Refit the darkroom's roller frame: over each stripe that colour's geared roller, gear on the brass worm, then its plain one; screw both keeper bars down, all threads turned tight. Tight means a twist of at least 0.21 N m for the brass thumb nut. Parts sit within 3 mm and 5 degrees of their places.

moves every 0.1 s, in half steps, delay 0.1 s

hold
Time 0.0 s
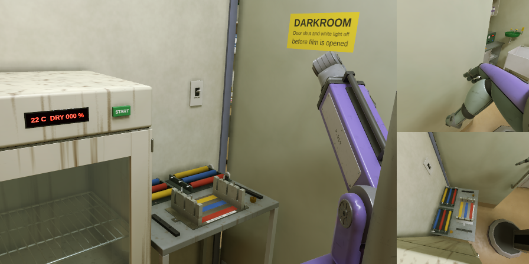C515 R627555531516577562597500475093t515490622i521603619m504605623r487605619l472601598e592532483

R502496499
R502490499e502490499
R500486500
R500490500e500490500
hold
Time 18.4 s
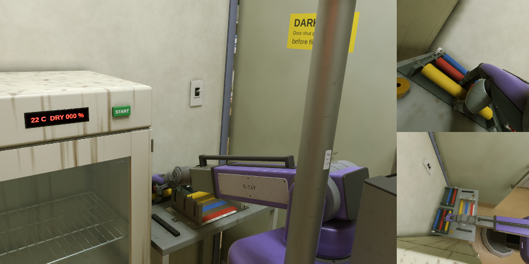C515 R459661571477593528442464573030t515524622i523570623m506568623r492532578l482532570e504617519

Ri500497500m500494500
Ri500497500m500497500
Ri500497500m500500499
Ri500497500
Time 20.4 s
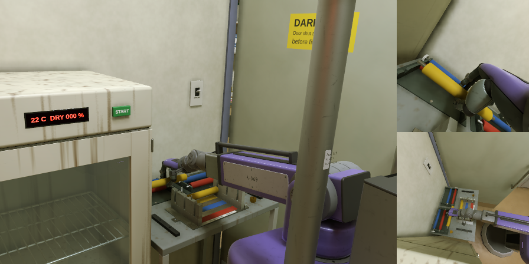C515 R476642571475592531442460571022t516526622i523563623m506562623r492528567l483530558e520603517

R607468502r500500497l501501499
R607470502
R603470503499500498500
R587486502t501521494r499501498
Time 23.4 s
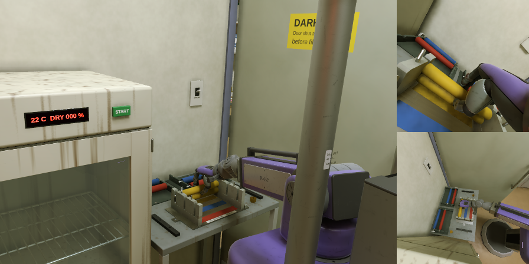C515 R505651571478594528441465572028t515523622i522566623m506566623r492529565l482532556e543607516

R505486494i501505500m500505500l500500506
R507476493t500501500l500501508
R506466491r499501503l500501504
R499456496r499501503l500501504
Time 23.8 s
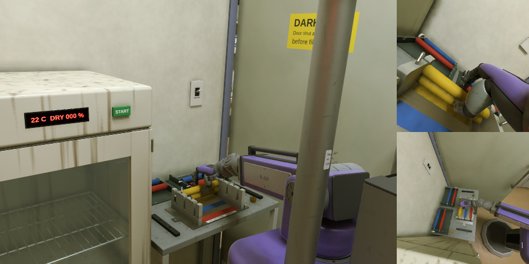C515 R505649570478594528441465572037t515521621i524573623m506573623r492530571l482531564e543605516

R487452502502500499500t500501500r500501503
R456462514504500499500r500501503l500501502
R426478523506500501500l500501502
R402494531507500503500r500500502
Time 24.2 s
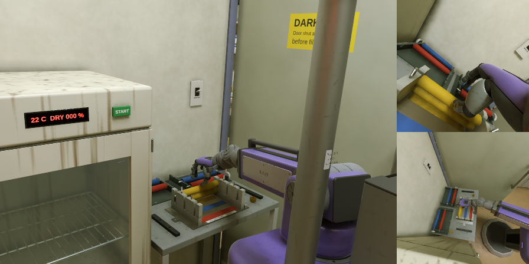C515 R502640571479593529441465572036t515522622i524573623m506573623r492531575l482532567e541599516

R398502533508502501500r500500502
R396506533508500501500l501500501
R396508533507500503500l501500502
R392508535501500502500
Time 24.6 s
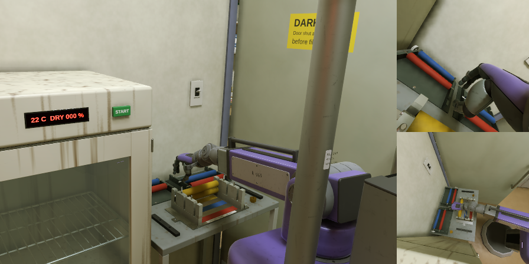C515 R483640578479592533441461571036t515522622i524573623m506573623r492531578l482533569e524600522

R392508535497500500500
R392506535492500499500
R393506537487500495500
R398508536481500491500
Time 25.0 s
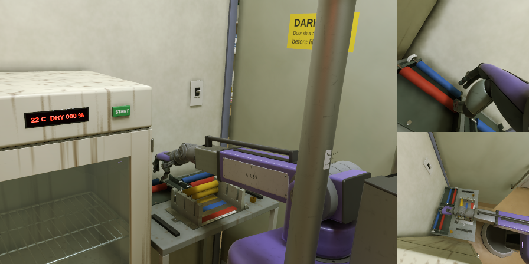C515 R461642585479593531441463571036t515522622i524573623m506573623r492532578l482533570e504602530

R407510535479500488500
R434522525480500490500
R462534515481500491500
R486528505
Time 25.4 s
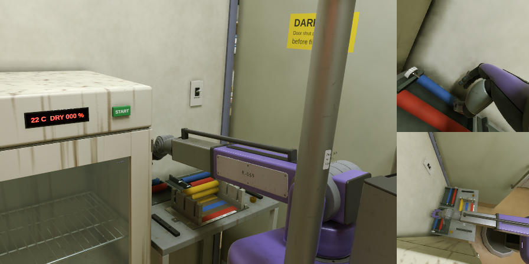C515 R443645591487597519439477576036t515522622i524573623m506573623r492532578l482533570e485600543

hold
hold
R503496498500500500500
hold
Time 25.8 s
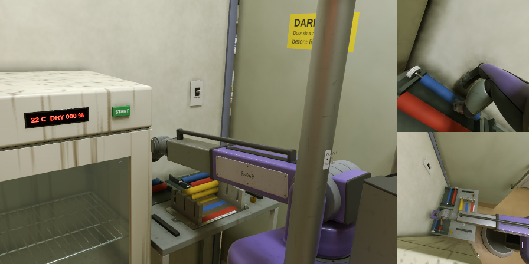C515 R441649592488598514438482577036t515522622i524573623m506573623r492532578l482533570e482602546

hold
R502516503
R500536507
R499548508
R497544507500500500500
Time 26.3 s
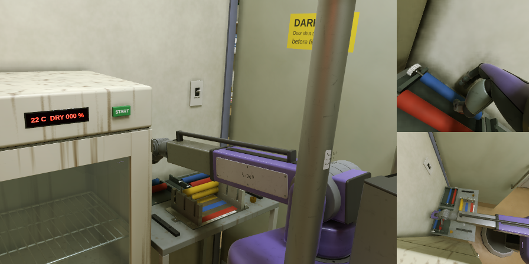C515 R441653592489598514438482577036t515522622i524573623m506573623r492532578l482533570e481605546

R498538504
R500526503
R500512500
hold
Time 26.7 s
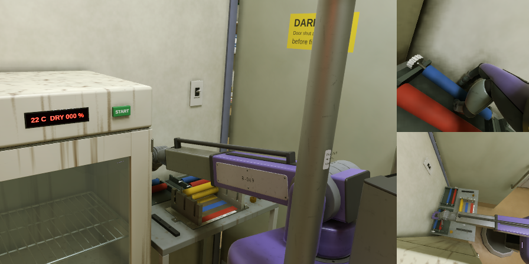C515 R440661594489598514438482577036t515522622i524573623m506573623r492532578l482533570e480611548

R502498499
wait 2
Rt500503500i500496500m500497500
Rt500504500i500495500m500495500
Rt500504500i500494500m500495500
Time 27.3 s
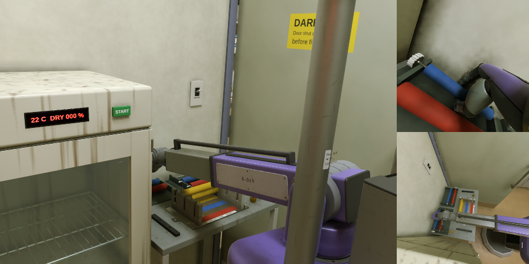C515 R440662594489598514438482577035t515522622i524572623m506572623r492532578l482533570e480612548

Rt500504500i500494500m500495500
Rt500499500i500494500m500495500
Ri500494499m500495500
Ri500499500m500495500
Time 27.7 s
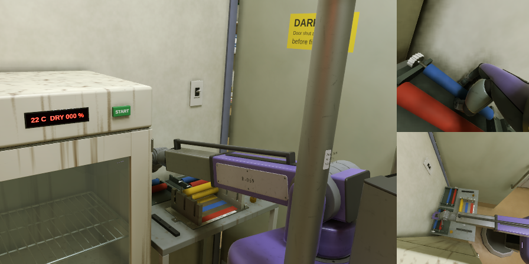C515 R440662594489598514438482577025t515525622i524565623m506566623r492532578l482533570e480612548

Rm500495500
Rt500504500i500499500m500499500
Rt501513497i499494498m500495497r500499497l501499498
Rt502520494i499490497m500491495r500499496l501499496
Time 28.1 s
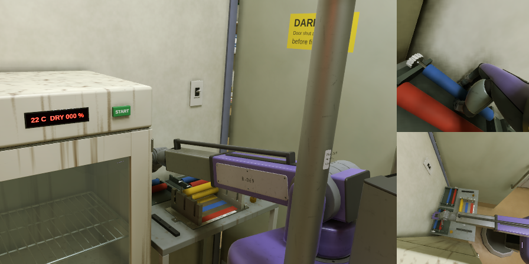C515 R440662594489598514438482577024t515524622i524564623m506563624r492532578l482533570e480612548

Rt502522493i498490497m499489495r500499496
R502484499i498490498r500499496l501499496
R503460498r500499496l501499496
R509436496504500502500r500499496
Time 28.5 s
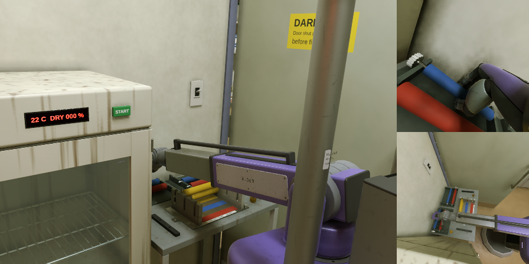C515 R440661594489598514438482577021t515526622i523562623m506562622r492530575l483531566e480612548

R522418489507500507500i499489497r500499496l501500496
R547422479514502512500m500490496r500499496l501500496
R578440464516508516500
R602458454516516518500i499490498r500499496l500500497
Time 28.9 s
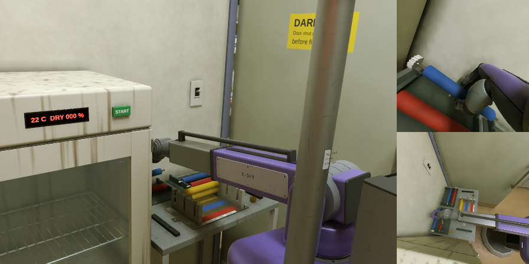C515 R443648592485597518439476576021t515525622i523562623m506562622r492529570l483531561e485602544

R610464451511522519500
R606466452507530520500r500500496l500500498
R597468458500538520500
R584472462493542517500
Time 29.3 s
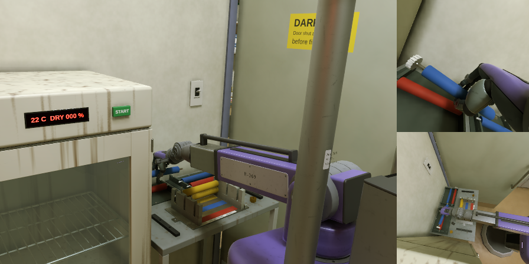C515 R463640583476593529454463581021t515525622i524561623m506562622r492528566l483531557e505600527

R577474467490546517500r500500497
R573474468488552518500
R573474468485560520500
R573474468481566521500
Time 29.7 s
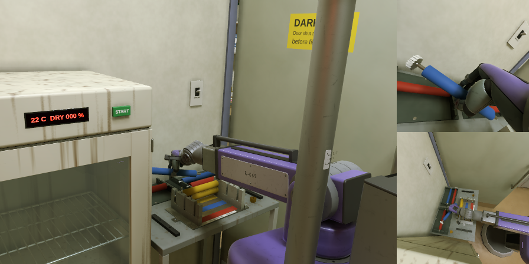C515 R480635575474591532491465593021t515525622i524561623m506562622r492528564l483531556e514595512

R572474471479572522500
R569474473477576523500
R565476474477578523500
R559480475476578522500
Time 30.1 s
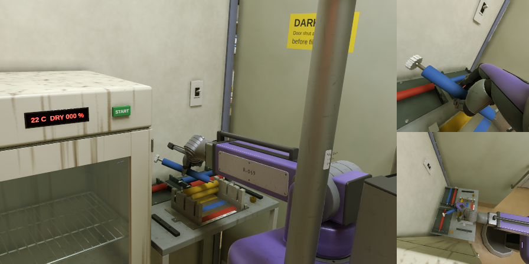C515 R492631570474591531534478591021t515525622i524561623m506562622r492528564l483531556e514590507

R555480478476578522500
R552482480477578523500
R551486478477578523500
R548494481477578523500
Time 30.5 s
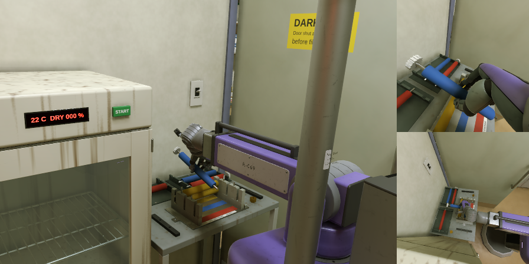C515 R503627565475592531577500563021t515525622i524561623m506562622r492528564l483531556e511582509

R545502480477578523500
R540512484477578523500
R532524487477578523500
R524532493479576525500t503522492
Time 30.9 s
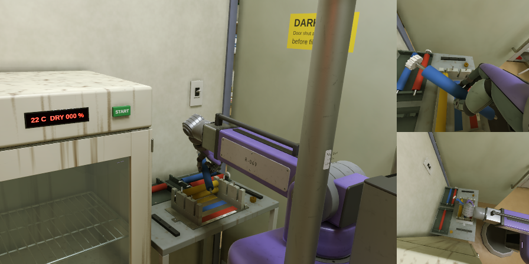C515 R512628561476592531597521515021t515525622i524561623m506562623r492528564l483531556e512578517

R518536494479578525500
R512536496479576525500
R506534498479574525500
R503530500482566523500
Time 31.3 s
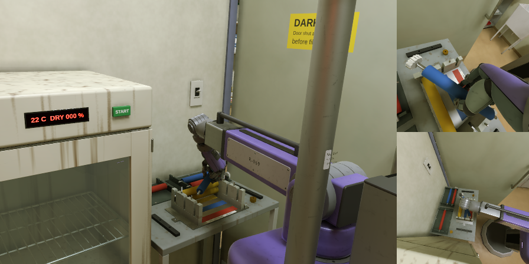C515 R516635560476592531585536462021t515525622i524561623m506562623r492528564l483531556e515580529

R502524499484556519500
R502516499489538513500
R502504499495518506500
hold
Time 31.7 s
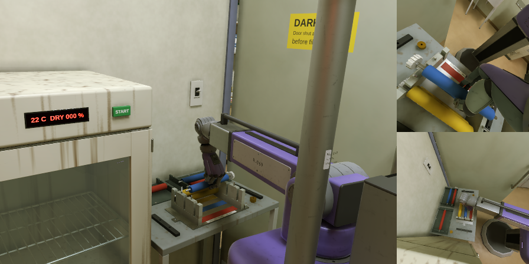C515 R516641560476592531559539430021t515525622i524561623m506562623r492528564l483531556e519583538

hold
hold
R499506496502502499500
R498516494502504496500
R498522494
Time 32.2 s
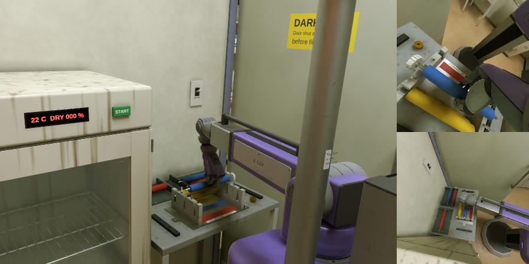C515 R516641560476592531557539428021t515525622i524561623m506562623r492528564l483531556e520584539

R502526496
R503532498
R503538500
R502546499
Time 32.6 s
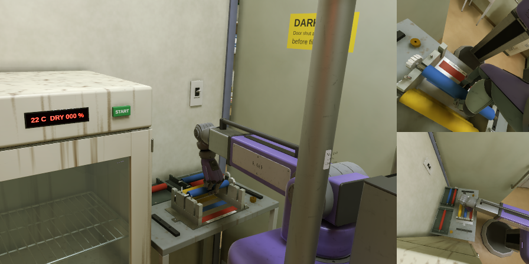C515 R515647559478592532557539428021t515525622i524561623m506562623r492528564l483531556e519589538

R503550498
R503544498
R502532499
R502514499
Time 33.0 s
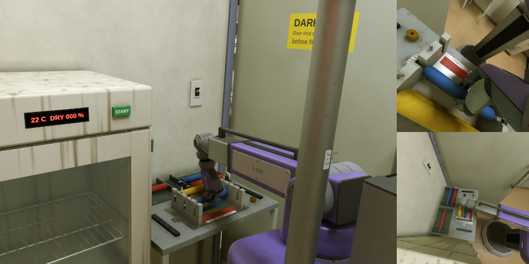C515 R515657559478592532557539428021t515525622i524561623m506562623r492528564l483531556e519597538

hold
hold
R502498499503500500500t503517495i499493498m500493497
R502498499504500502500t501506498i499498499m500498499r500500499
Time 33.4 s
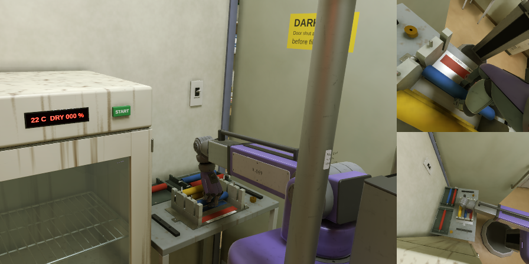C515 R515659559478592532557539428021t515525622i524561623m506562623r492528564l483531556e519599538

Rt500499500i500501500m500501500r500500501
R502496499502500503500r499500500
R501498502502500503500t500499500r500500499
R501498502504500502500i500501500m500501500r500500499
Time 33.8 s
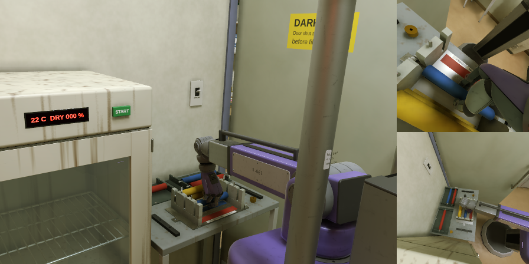C515 R515659559476591534556541429025t515523622i524564623m506564623r492528565l483531556e519598537

R502498499504500502500t500497500i500502500m500503500
R502496499t500495500i500511500m500509499r500500503l500500503
R503492498501500502500t500496500m500509500l500500508
R505486494t500499500i500506500m500506500r499502507l500500506
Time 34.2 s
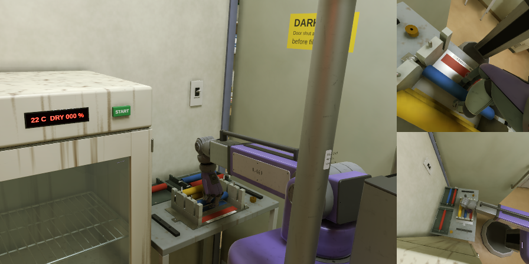C515 R515659559475590536556544429035t515520622i524570623m506570623r492528566l483531558e520598536

R507476490t500502500r499501506l499501509
R509466489
R507454493r500501503l500501505
R504442499502496499500t500501500r500501503l501501503
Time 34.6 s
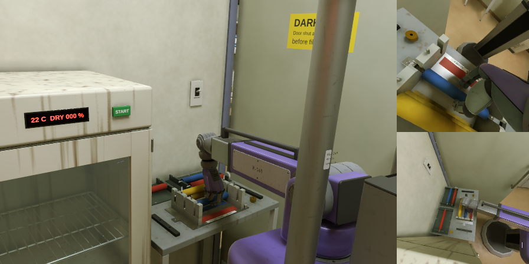C515 R516654558475590536556544429037t515521622i524573623m506573623r492529574l482531567e521595535

R500436510505478487500r500501503
R496436522511456475500l500501502
R493448539514438465500r500501501l500501502
R492462550515432462500
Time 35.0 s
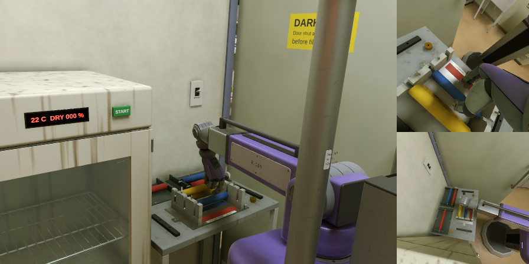C515 R516642560478591536573540444037t515522622i524573623m506574623r492531577l482532569e518586533

R490478561517428461500
R490490566518426463500
R492502567519426464500
R492506567519426464500
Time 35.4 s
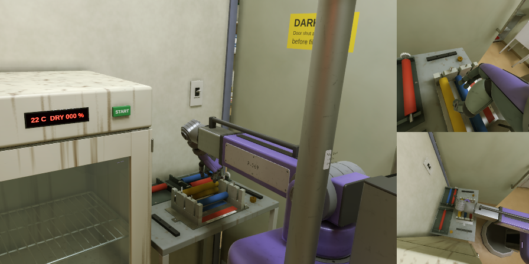C515 R514638574484592536598518496036t515522622i524573623m506574623r492531578l482532570e508587532

R492508567517424466500
R492506567516424467500
R493508566516424467500
R492506567516422467500
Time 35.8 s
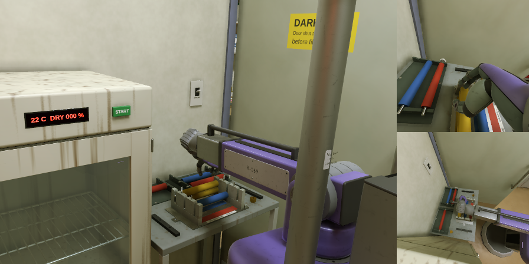C515 R513639586486592537591497541036t515522622i524573623m506574623r492531578l482532570e508592532

R493508569514422468500
R493506569511422470500
R493508566509424471500
R495506565507426473500
